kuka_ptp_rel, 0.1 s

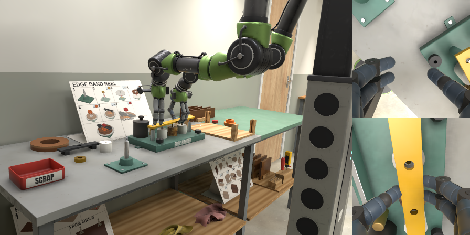R joints -24 11 71 -21 -46 -147, 555 -46 106, 0 -1 -100, -100 0 0, 23, tips 0 -20 143, 12 21 146, -12 21 146. L joints 1 -7 99 28 -62 133, 470 179 149, 0 0 -100, 77 -64 0, 44, tips 0 31 145, 12 -30 147, -12 -30 146. Torso joints 837. Base. Camera -314 972 380, 64 -74 -19, -75 -66 5

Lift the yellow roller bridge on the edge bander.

R: PTP_REL {A1 -0.02, A2 -0.21, A3 1.17, A4 0.28, A5 -0.91, A6 -0.42}
R: GRIP(8.3)
L: GRIP(43.2)
